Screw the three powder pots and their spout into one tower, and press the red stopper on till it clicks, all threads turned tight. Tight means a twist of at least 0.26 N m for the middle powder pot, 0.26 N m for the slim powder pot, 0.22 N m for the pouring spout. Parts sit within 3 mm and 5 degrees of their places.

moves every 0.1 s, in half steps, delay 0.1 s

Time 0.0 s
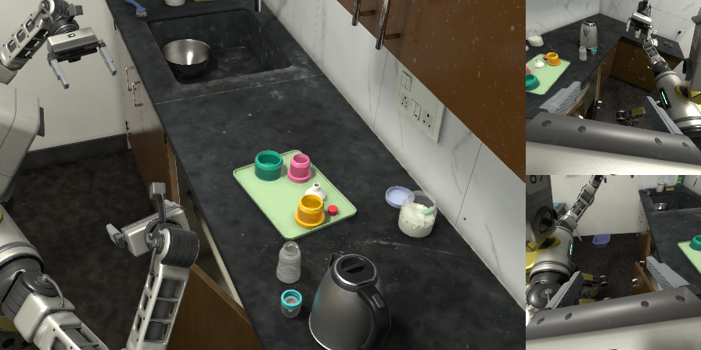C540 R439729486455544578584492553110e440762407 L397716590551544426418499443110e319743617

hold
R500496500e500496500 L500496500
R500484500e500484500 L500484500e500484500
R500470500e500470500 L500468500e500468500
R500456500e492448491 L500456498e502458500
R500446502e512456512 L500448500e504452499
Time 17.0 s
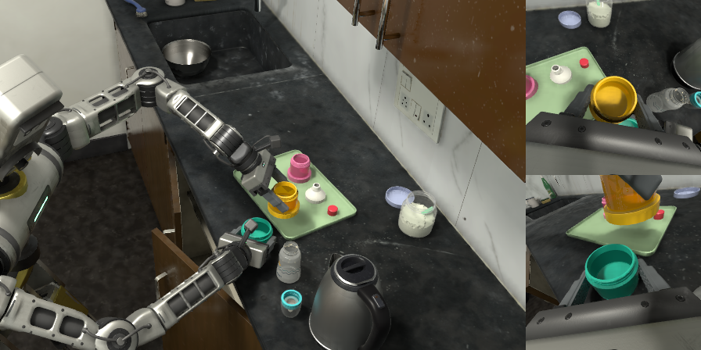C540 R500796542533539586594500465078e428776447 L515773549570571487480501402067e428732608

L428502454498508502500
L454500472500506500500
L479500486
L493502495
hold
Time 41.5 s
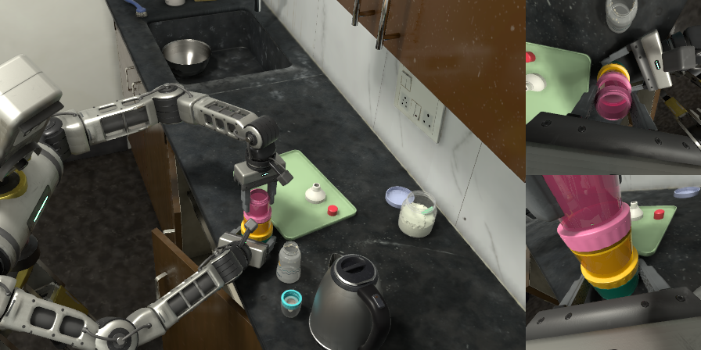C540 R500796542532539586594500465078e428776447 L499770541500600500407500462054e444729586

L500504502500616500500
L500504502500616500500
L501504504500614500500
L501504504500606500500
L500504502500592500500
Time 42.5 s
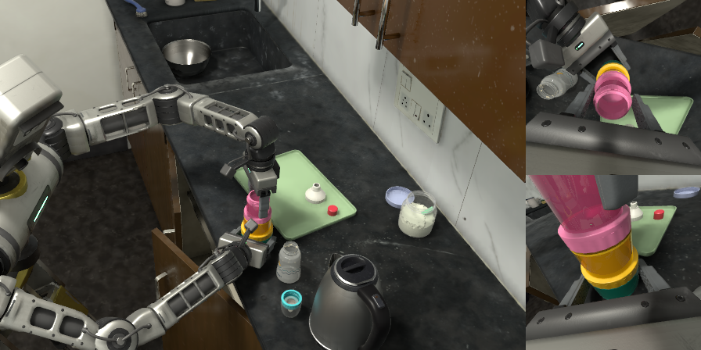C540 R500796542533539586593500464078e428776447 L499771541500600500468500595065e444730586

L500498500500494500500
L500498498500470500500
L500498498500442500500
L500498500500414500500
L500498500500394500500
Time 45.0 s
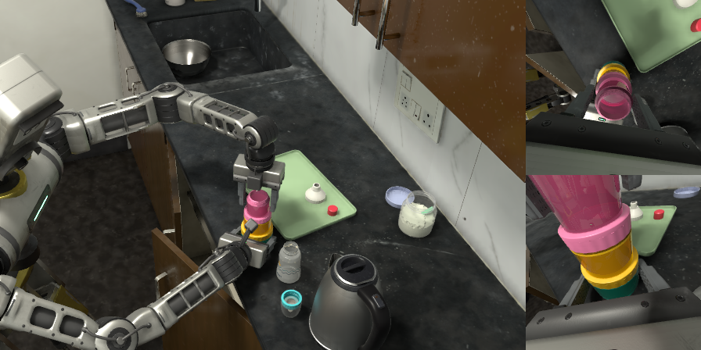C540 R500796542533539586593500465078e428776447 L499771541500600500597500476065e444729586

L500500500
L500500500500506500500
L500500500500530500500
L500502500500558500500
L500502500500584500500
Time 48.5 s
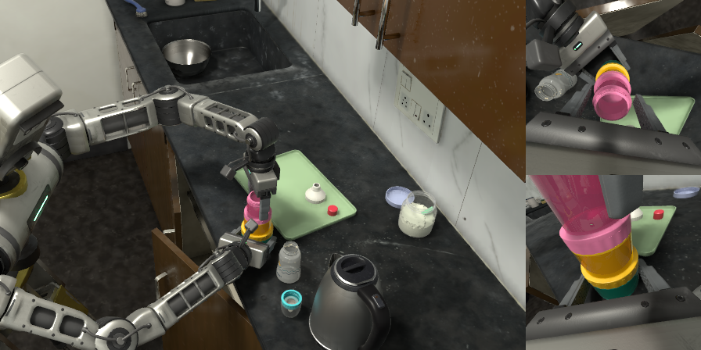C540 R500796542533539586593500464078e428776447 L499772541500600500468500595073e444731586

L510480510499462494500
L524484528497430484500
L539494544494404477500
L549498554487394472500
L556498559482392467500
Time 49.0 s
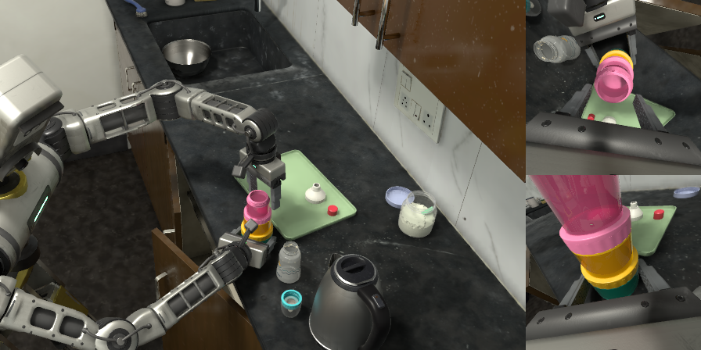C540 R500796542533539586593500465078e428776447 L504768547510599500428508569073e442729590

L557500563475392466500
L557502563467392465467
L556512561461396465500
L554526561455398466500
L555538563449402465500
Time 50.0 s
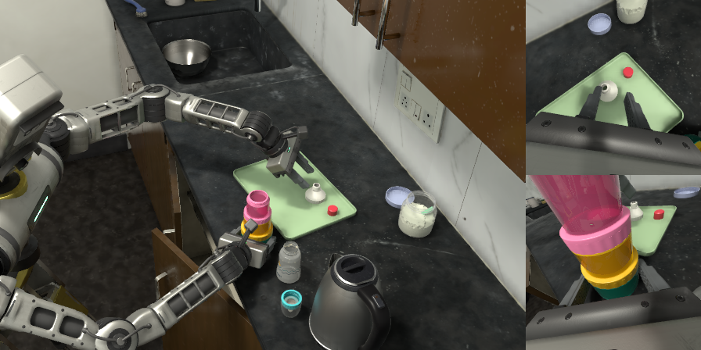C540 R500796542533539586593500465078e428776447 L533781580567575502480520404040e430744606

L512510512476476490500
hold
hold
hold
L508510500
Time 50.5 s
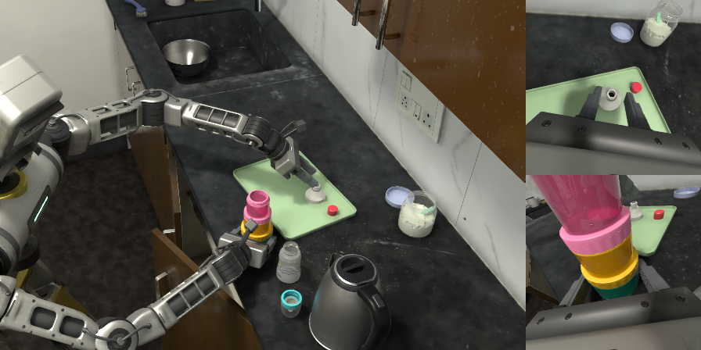C540 R500796542533539586593500465078e428776447 L537784584572569502503500400040e429747606

L516520499
L516526499500500502500
L512524500
L506518499
L502512502
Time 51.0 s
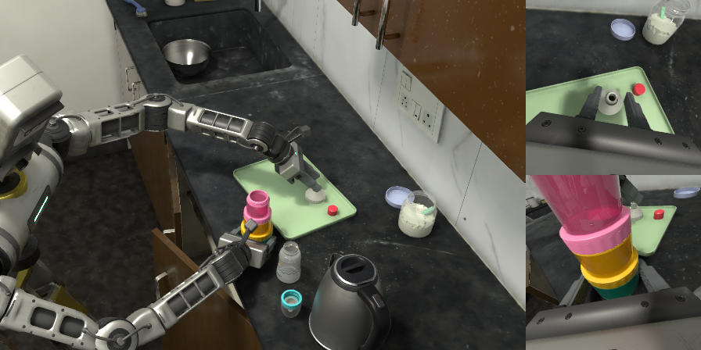C540 R500796542533539586594500465078e428776447 L540788584572570502503500400040e431749603

hold
hold
L500500498500500500472
hold
hold
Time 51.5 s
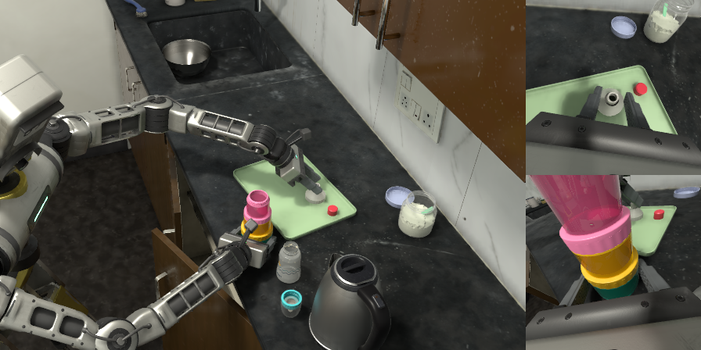C540 R500796542533539586593500465078e428776447 L540790584572570502503500400026e431749603

hold
hold
L500500500500500500493
L500500500500500500504
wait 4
L500488500
L500472500e499482504
L497444496502502500500
L490422492504506501500
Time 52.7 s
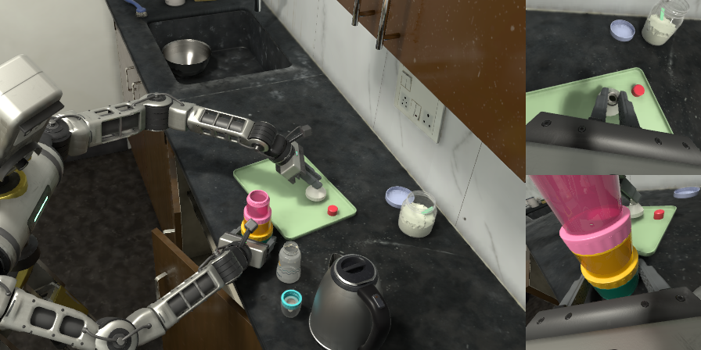C540 R500796542533539586593500465078e428776447 L540786584572570502503500400018e432748603

L475408476504510501500
L459402457502512500500
L443400437500512500500
L431402423498512502500
L426412418498512502500
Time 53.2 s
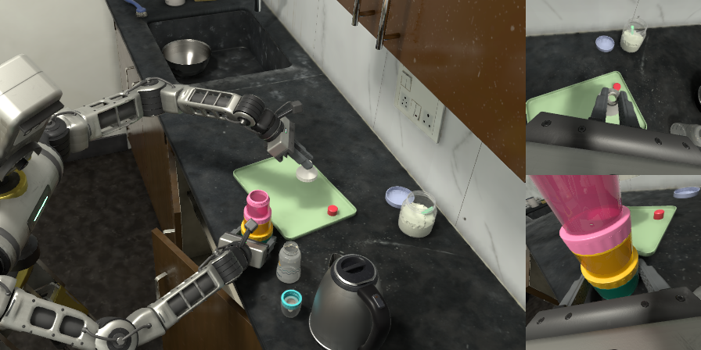C540 R500796542533539586593500464078e428776447 L530761573572570497493503400018e429739607

L426428418498514500500
L426456418496514501500
L424480419496514501500e493486505
L428498422498512500500
L436506429498512500500
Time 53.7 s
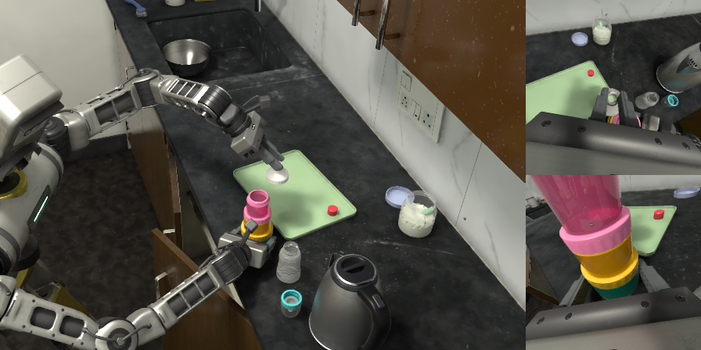C540 R500796542533539586593500465078e428776447 L509747551571569487481501402018e427734609

L454508448498510500500
L469506467498508500500
L485504485
hold
hold
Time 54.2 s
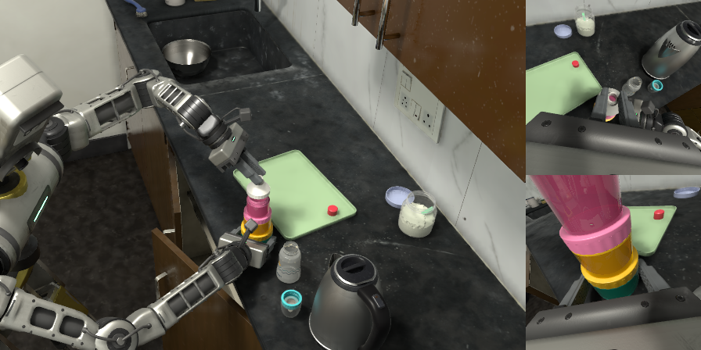C540 R500796542533539586593500465078e428776447 L500748541570569482475500403018e427734609

L502504500
L502508500
L502510500
L502512500
L500514500
L500514500
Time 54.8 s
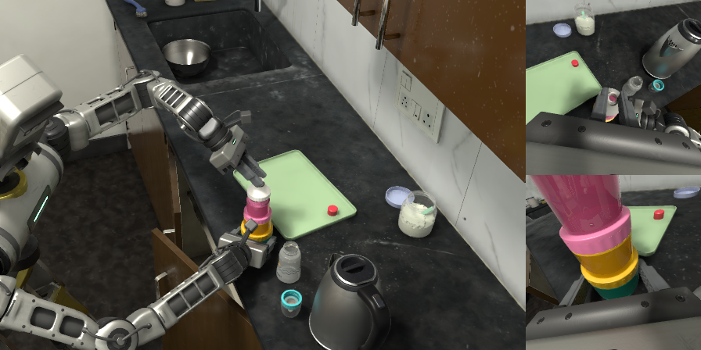C540 R500796542533539586594500465078e428776447 L501751541570569482475500403018e427735609

L500512502
L500508502
hold
L500502500
hold
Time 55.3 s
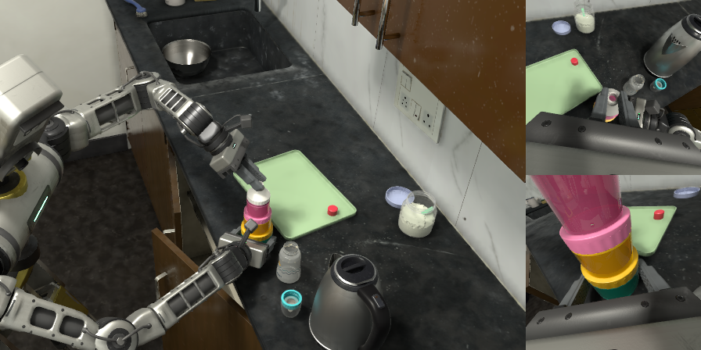C540 R500796542533539586593500464078e428776447 L501753541570569482475500403018e426736610

hold
L500500500500500500540
L500500500500500500540
L500500500500500500540
L500500500500500500517
hold
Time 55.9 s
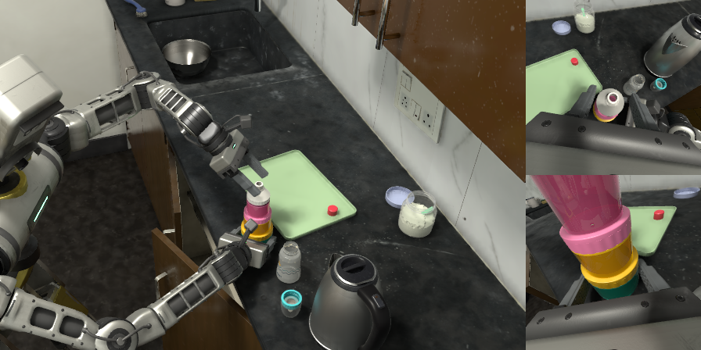C540 R500796542533539586593500465078e428776447 L501753541570569482475500403058e426736610

hold
hold
hold
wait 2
L500502500501498504500
L500506500504496511500
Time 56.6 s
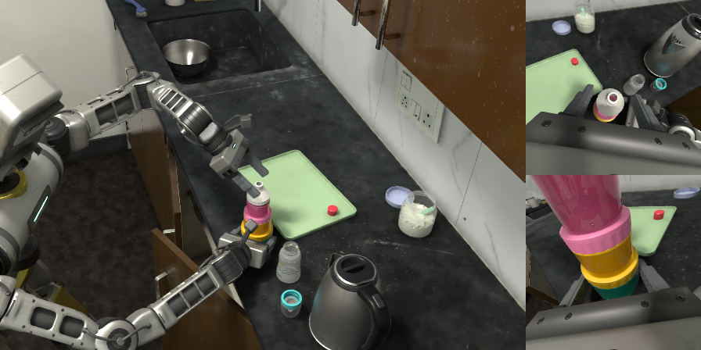C540 R500796542533539586593500465078e428776447 L501753541570569482475500403068e426736610

L500512500505482526500
L498518500505460540500
L498522502501438551500
L496522503497422558500
L494524501488414557500e548468422
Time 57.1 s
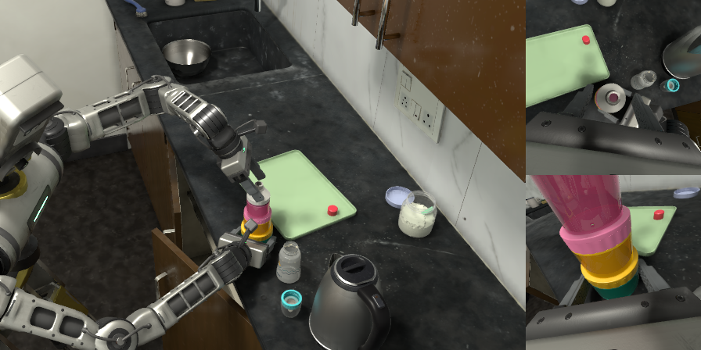C540 R500796542533539586593500464078e428776447 L501757541550587500503499400068e437733599

L492522500482412554500e528456442
L494516501476412543500e513458463
L498510500477412529500e505480481
L500504500484412513500
L500502500493412505500
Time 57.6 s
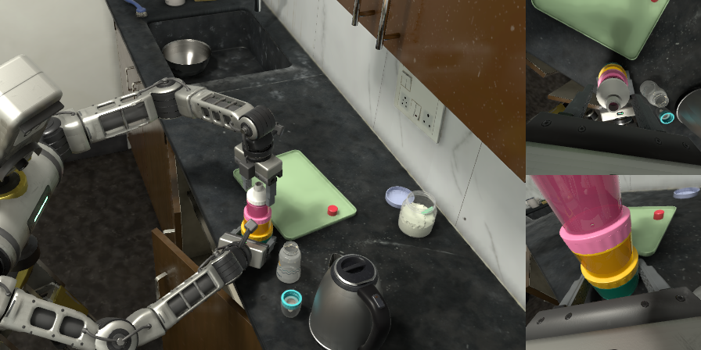C540 R500796542533539586593500464078e428776447 L499762541503600503575500434068e444724585

L500502500498424500500
L500502500500444500500
L500500500500468500481
L500500500500486500500
hold
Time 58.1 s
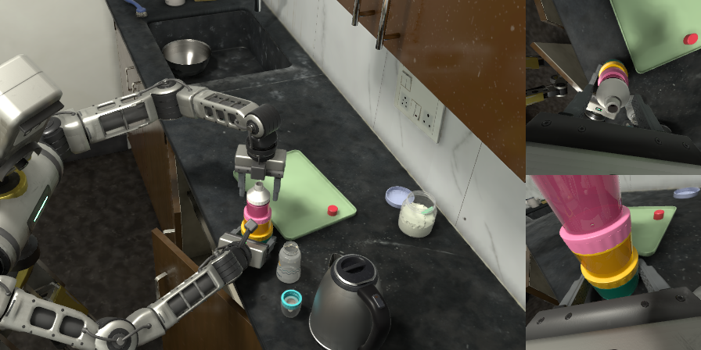C540 R500796542533539586593500465078e428776447 L499762541499600500599501488066e444725584

hold
hold
hold
L500502500500530500500
L500504500500562500500
L500504500500590500500
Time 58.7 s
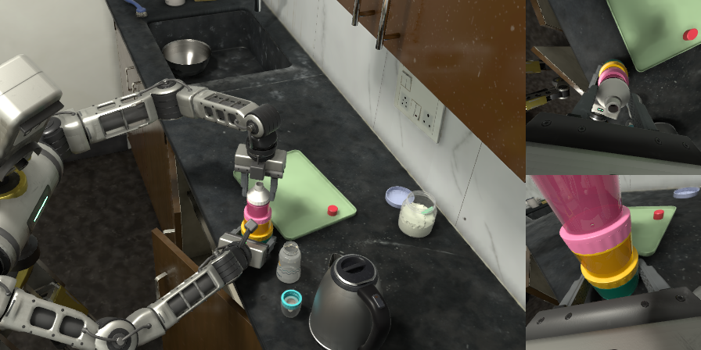C540 R500796542533539586593500464078e428776447 L499762541499600500597501474054e444725584

L500504500500608500500
L500504500498618500500
L500504500498620500500
L500504500500620500500
L500504500500620500500
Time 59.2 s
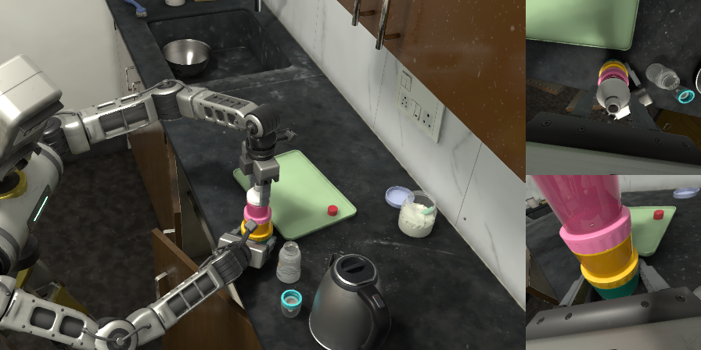C540 R500796542533539586593500464078e428776447 L499763541500600500529500404054e444725584

L500504500500620500500
L500504500500620502500
L500504500500620502500
L500504500500620500500
L500504502500620500500
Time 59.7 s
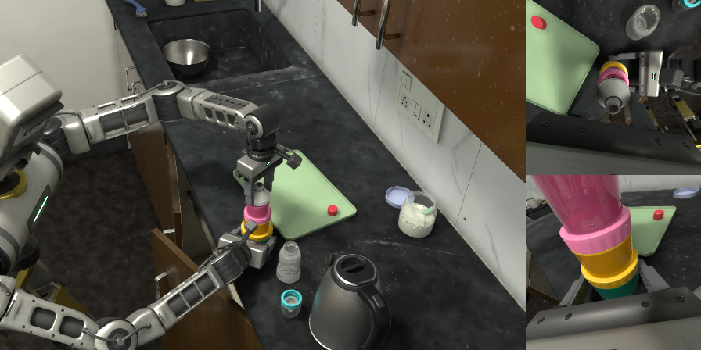C540 R500796542533539586593500464078e428776447 L499763541500600500428500431054e445726584

L500504502500620502500
L500504500500620502500
L500504500500620500500
L500504500500620502500
L500504500500618502500
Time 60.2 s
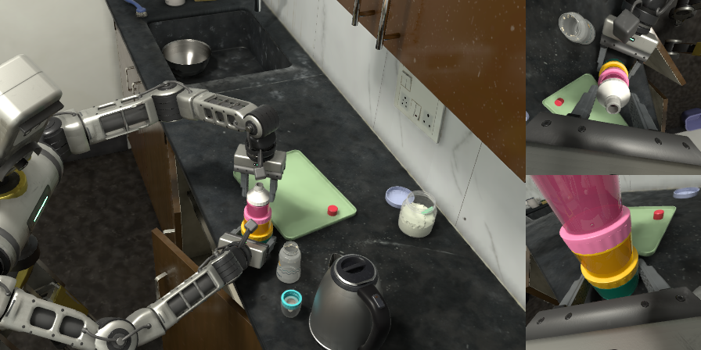C540 R500796542533539586593500464078e428776447 L499763541500600500406500534054e444727585

L500504500500608502500
L500504502500594502500
L500504502500570502500
L500504500500546502511
L500504500502524500500
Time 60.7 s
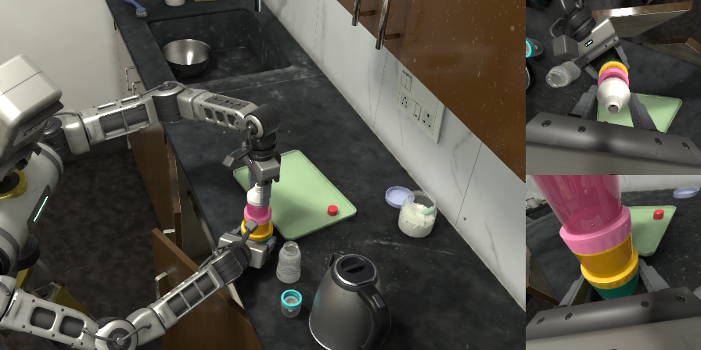C540 R500796542533539586593501464078e428776447 L499763541500600500462500592054e445727584

L500502500502508500500
hold
L500498500500494500500
L500500500500470500500
L500498500500442500500
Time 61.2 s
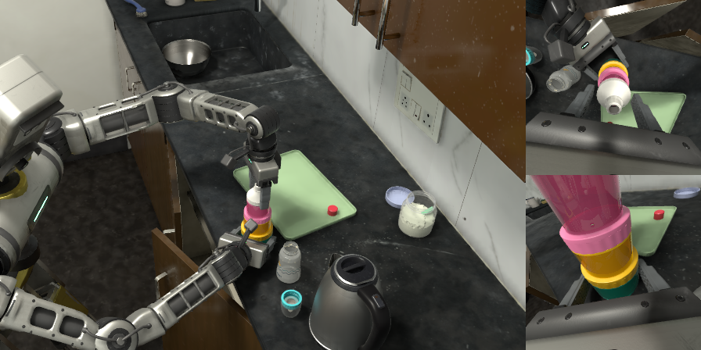C540 R500796542533539586594500465078e428776447 L499763541500600500464500593065e445727584

L500498500500414500500
L500498500500392500500e496490503
L500500500500382500500
L500500500500380500500
L498502500500382500500
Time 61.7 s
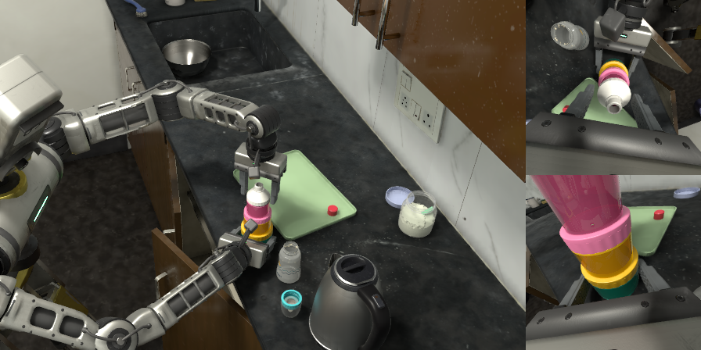C540 R500796542533539586594500465078e428776447 L499763541500600500404500529065e444726584

L498500500500382500500
L500500500500380500500
L500500500502380500500
L500500500502382500500
L500500500500382500500
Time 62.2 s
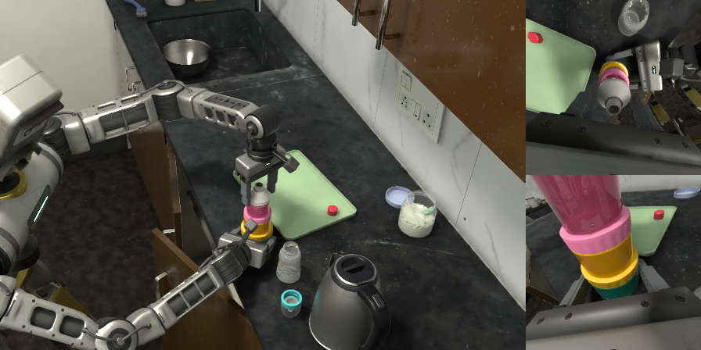C540 R500796542533539586594500465078e428776447 L499763541499600501431500428065e444726584

L500500500500380498500
L500500500500380500500
L500500500500382500500
L500500498502382500500
L500500500502380500500
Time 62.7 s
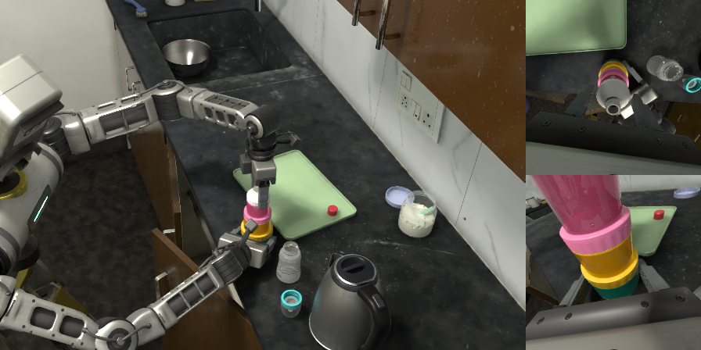C540 R500796542533539586594500465078e428776447 L499763541500600500534500406065e444726585

L500500500500382500500
L500500500500392500500
L500500500500406500500
L500500500500432500500
L500500500500456500484
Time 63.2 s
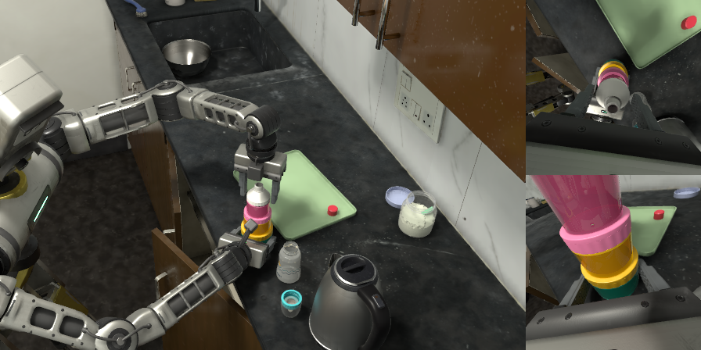C540 R500796542533539586594500465078e428776447 L499763541500600500597500475065e444726584

L500500500500478500500
hold
L500500500
L500500500500504500500
L500500500500528500500
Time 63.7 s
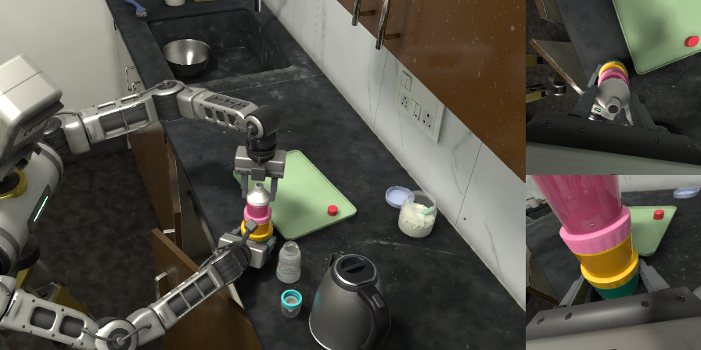C540 R500796542533539586593500465078e428776447 L499763541500600500599500489054e444726584

L500502500500558500500
L500502500500586500500
L500502500500606500500
L500502500500614500500
L500502500500614500500
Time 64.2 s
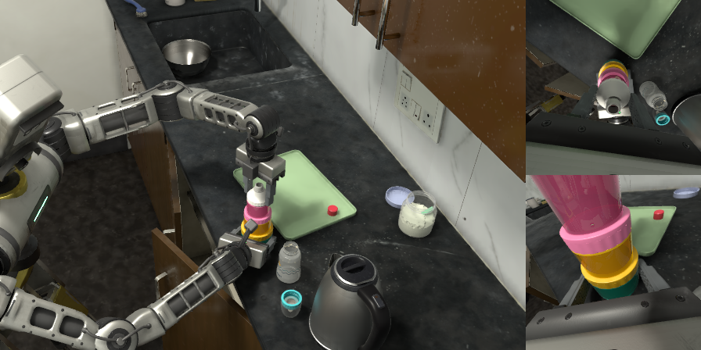C540 R500796542533539586593500464078e428776447 L499763541500600500568500427054e444726584

L500502500500614500500
L500502500500614500500
L500502500500614502500
L500502500500614502500
L500502500500616500500
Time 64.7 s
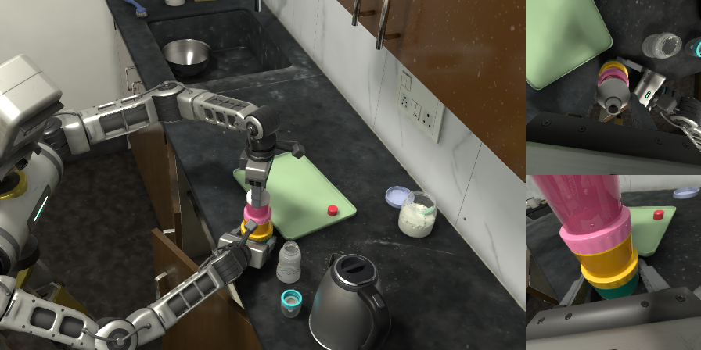C540 R500796542533539586593500464078e428776447 L499764541499600500470500405054e445727584

L500502502500616500500
L500502502500614500500
L500502500500614500500
L500502500500614500500
L500502500500614500500e500492500
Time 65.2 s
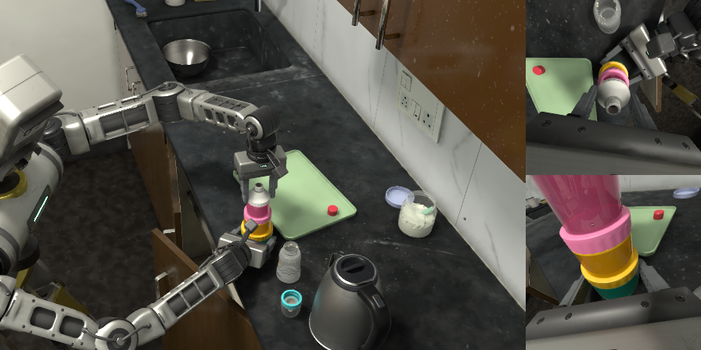C540 R500796542533539586593500464078e428776447 L499764541500600500402500480054e445727584

L500502500500616500500
L500502500500616500500
L500502500500604502500
L500502500500590502500
L498500500500574502504
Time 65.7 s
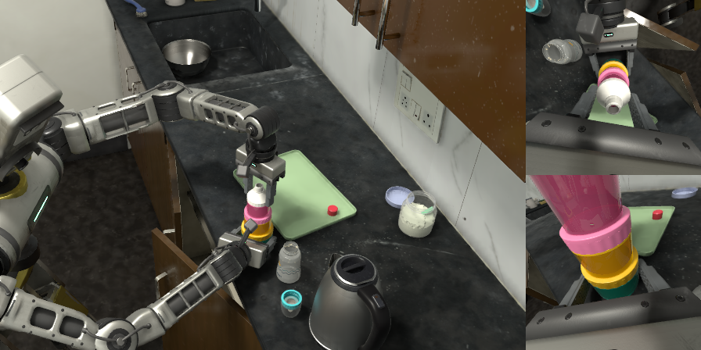C540 R500796542534539586593500463078e428776447 L499764541500600500429500570055e444726585

L498500500500560500500
L500500500500548500500
L500500500500538502500
L500500500500522502500
hold
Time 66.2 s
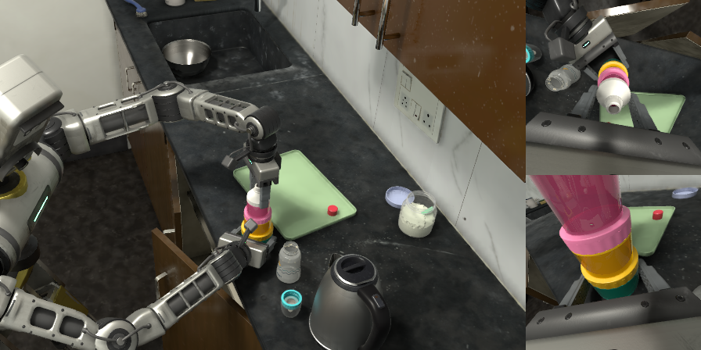C540 R500796542534539586593500463078e428776447 L499764541500600500466500594054e445727584

hold
L498500500500502500518
hold
hold
hold
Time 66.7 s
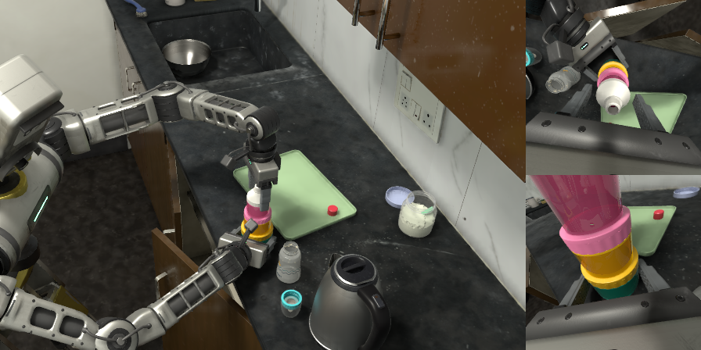C540 R500796542533539586593500464078e428776447 L499764541499600500467500594072e445727585

L502498500
L502488502500490498500
L507476505499474496500
L523468514498444488500
L543468522494418481500
L561478533487404472500
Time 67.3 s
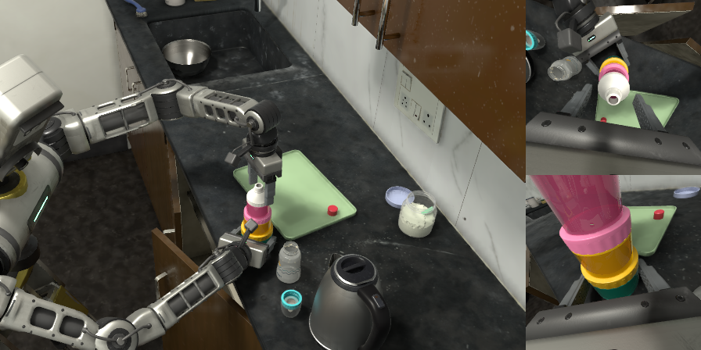C540 R500796542533539586593500465078e428776447 L501760542504600500448502585072e444725585

L573492541481402465500
L578498544475402464500
L578500544469404463469
L578506544463406464500
L578518544455410464500
